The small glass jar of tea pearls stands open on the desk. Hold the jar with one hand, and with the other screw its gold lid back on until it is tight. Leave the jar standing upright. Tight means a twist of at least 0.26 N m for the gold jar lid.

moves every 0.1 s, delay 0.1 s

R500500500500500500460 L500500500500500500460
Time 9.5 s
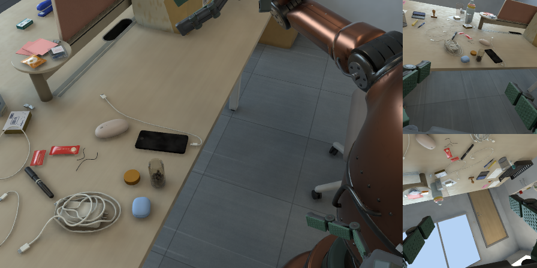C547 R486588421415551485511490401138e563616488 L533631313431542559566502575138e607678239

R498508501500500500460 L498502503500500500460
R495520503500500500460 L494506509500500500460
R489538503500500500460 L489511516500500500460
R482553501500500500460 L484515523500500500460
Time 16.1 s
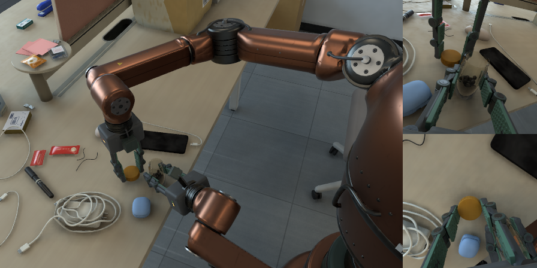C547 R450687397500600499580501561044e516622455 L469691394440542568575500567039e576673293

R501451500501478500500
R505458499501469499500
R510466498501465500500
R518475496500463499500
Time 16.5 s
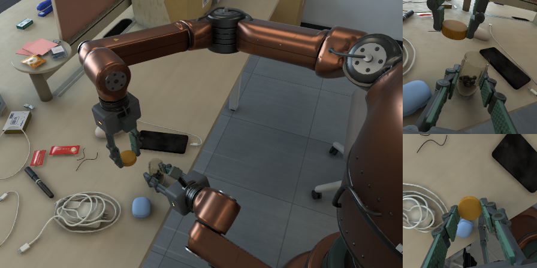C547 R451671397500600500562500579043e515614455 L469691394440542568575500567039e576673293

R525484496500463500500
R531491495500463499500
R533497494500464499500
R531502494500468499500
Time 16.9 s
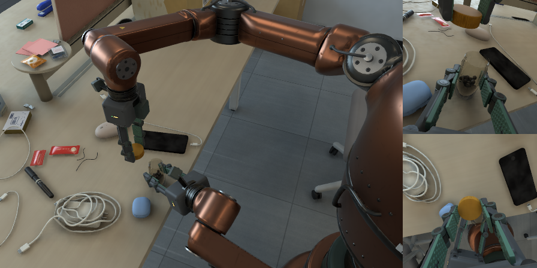C547 R460665395499600500522500598043e518611460 L469691394440542568575500567039e576673293

R528506495500474499500
R520511496500484499500
R513513497
R506511499
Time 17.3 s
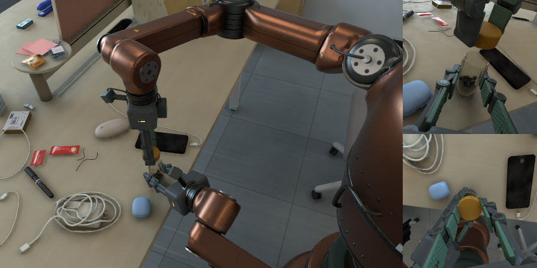C547 R469668394500600500493500600043e521611463 L469691394440542568575500567039e576673293

hold
hold
hold
hold
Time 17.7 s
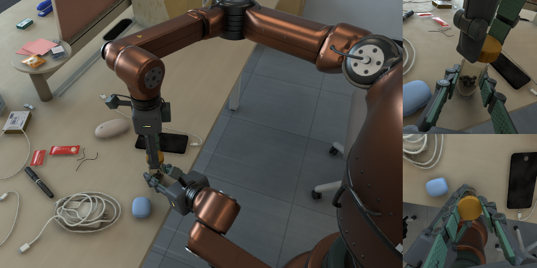C547 R469670394500600500492500600044e521611463 L469691394440542568575500567039e576673293

R501502497503500504500
R502505496507500507500
R503507494509500509500
R503508495510500508500
R502507497507500506500
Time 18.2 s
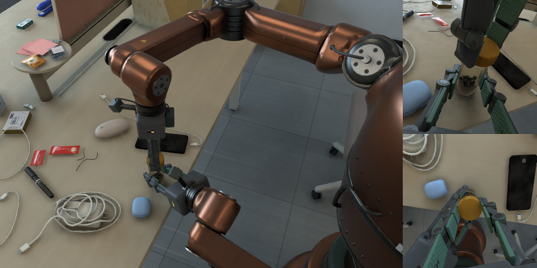C547 R470672392493599508493492599044e519611461 L469691394440542568575500567039e576673293

R501507499
R499504501
R498502502
R498502503
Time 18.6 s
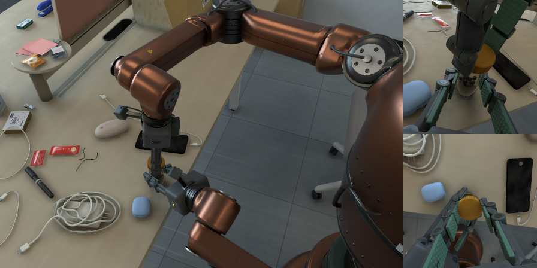C547 R470674392489599512493487599044e518612460 L469691394440542567575500567039e576672293

R497502504498500499500
R497503504496500496500
R497503504493500494500
R498505503492500493500 L501500499
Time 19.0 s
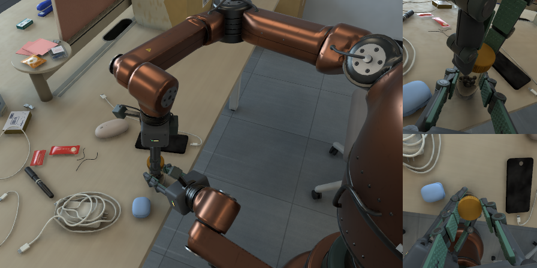C547 R470673393492599510493490599044e519612461 L469691394440542567574500567039e576672293

R498506502491500493500
R500504501493500495500
hold
R500499499
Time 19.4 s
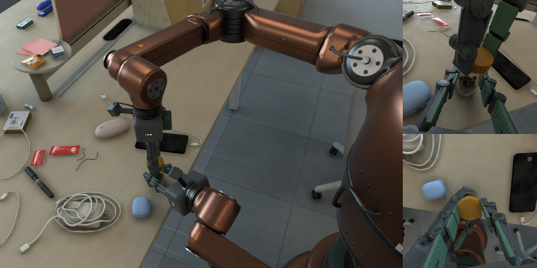C547 R469675393500600501493499600044e521613463 L469691394440542568574500567039e576673293

hold
hold
R501502500
R501504499500501500500
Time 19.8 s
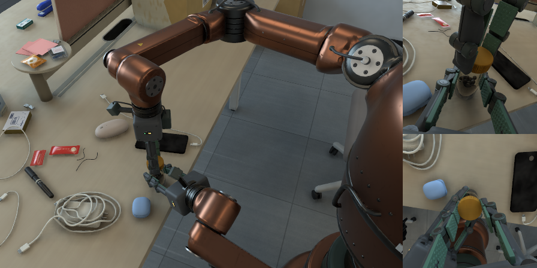C547 R469675393500600500493500600044e521613463 L469691394440542568575500567039e576673293

R501504499500507500500
R501502500500517501500e501506500
R501503500500534500500
R500503500500549500500
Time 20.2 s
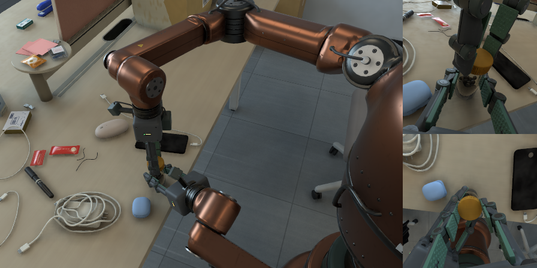C547 R469676393500600500504500600044e521614463 L469691393440542568575500567039e576673293

R500503500500559500500
R501503500500563500500
R501503500500564501500
R501503500500564500500
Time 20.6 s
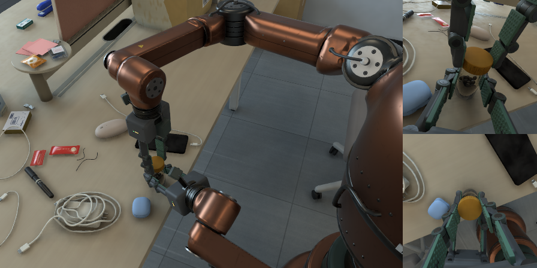C547 R469676393500600500566500575044e521616463 L469691393440542568575500567039e576673293

R501503500500564500500
R501503500499564500500
R501503500500564500500e502508500
R501503500500564500500
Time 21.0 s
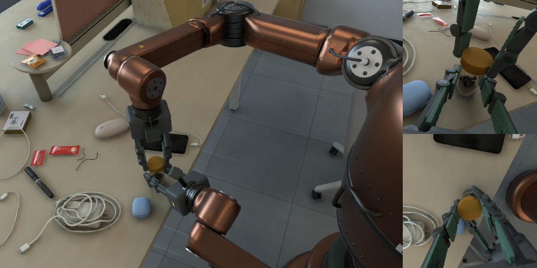C547 R469676393500600500599500510044e521617463 L469691393440542568575500567039e576673293

R501503500500564500500
R501503500500564501500
R502503500500564501500
R502503500500564500500e502509500
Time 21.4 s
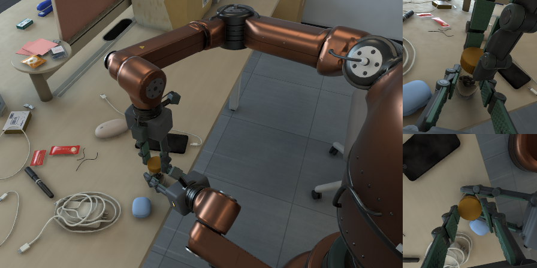C547 R469676393500600500579500439044e522619462 L469691393440542568575501567039e576673293

R501503500499564500500
R501503500499565500500
R501503499500565500500
R501503499500564500500e501512497
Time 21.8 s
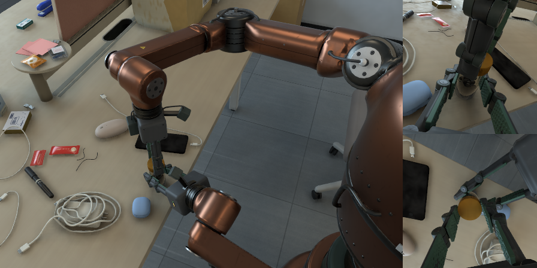C547 R470676393500600500516500401044e522622462 L469691393440542567575501567039e576673293

R501503499500564500500
R501503499499564500500
R501503499499564500500e500498501
R501503499500563500500
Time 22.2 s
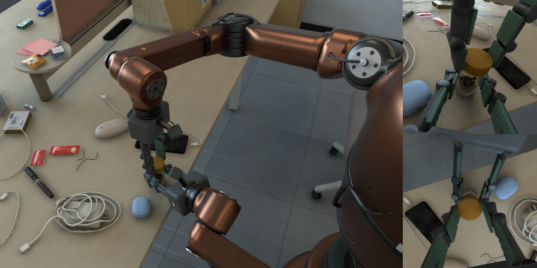C547 R470676393500600500444500417044e522624461 L469691393440542568575500567039e576673293

R501503499500558500500
R501503499500552500500
R501503499499542500500
R501503499499532500500
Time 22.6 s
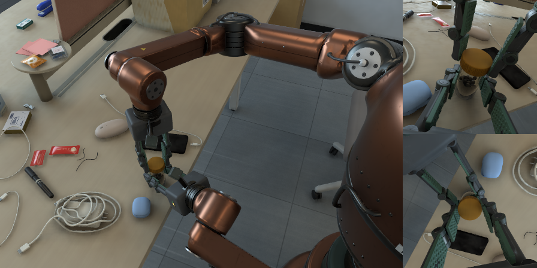C547 R470676393500600501405500469044e522624461 L469691393440542568575500566039e576673293

R501503499499520500500
hold
hold
hold
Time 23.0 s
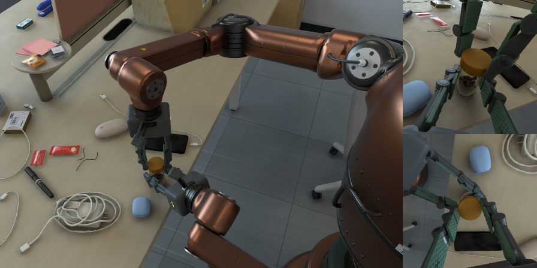C547 R470676393500600500400500490043e522625461 L470691393441542568575500566039e576673293

R500503499500502500520 L500500500500498500531
hold
hold
R501499500
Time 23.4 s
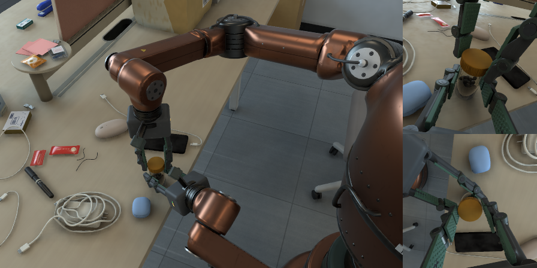C547 R469677393500600500400500492059e522625461 L469691394440542568575500567052e576673293

hold
hold
hold
L500499500
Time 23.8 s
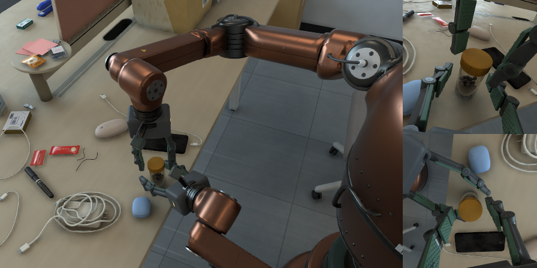C547 R470677393500600500400500492064e522625461 L469691393439542567574500567070e576673293

R500498500 L501499498
R500490500e498489501 L508496491
R500479500e497479503 L517492481
R501465499e495469503 L528485469498500498500
R501455499e495463504 L536479461496500496500
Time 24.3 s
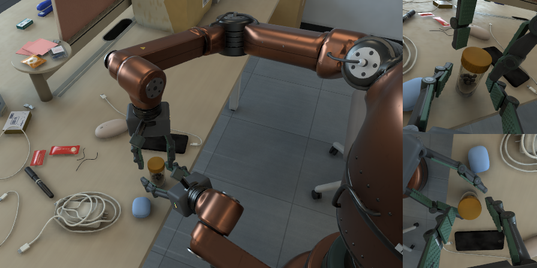C547 R469673393500600500400500492064e521619462 L473689390439542567574500567070e580676289

R501451500e494462501 L538474458493499493500
R500452500e496461502 L536472460492499491500
R500459500e497469500 L530473467492499492500
R500469500e499475501 L523478475493500494500
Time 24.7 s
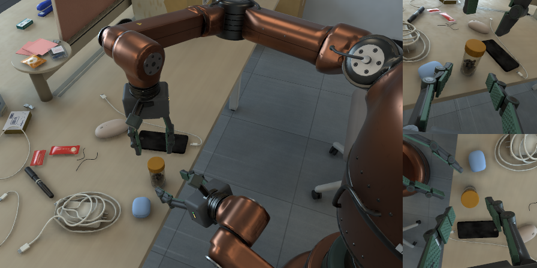C547 R470657393500600500400500492064e520606462 L485680376442552563573500568070e583679279

R500482500e500485501 L513486485496500496500
hold
hold
hold
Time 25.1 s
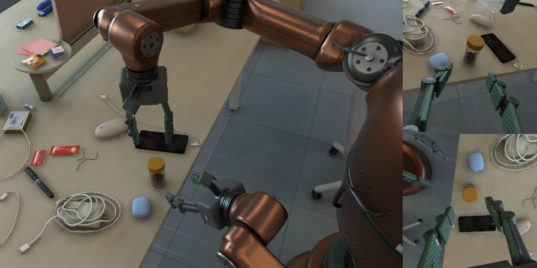C547 R470651393500600500400500492064e519603462 L490676371444557560573499568070e582678276

hold
hold
hold
hold
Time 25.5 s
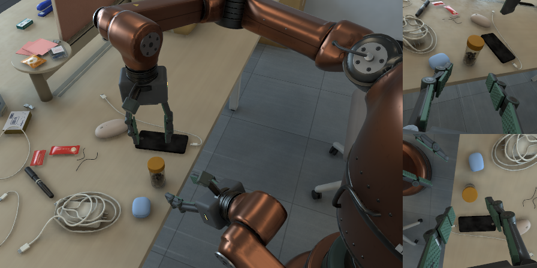C547 R470651393500600500400500492064e519603462 L490676371444557560573499568070e582678277

hold
hold
hold
hold
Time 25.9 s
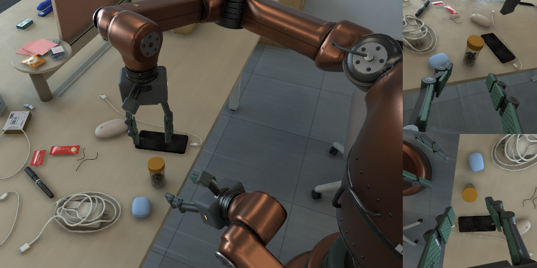C547 R470651393500600500400500492064e519603462 L490676371444557560573499568070e582678277

done
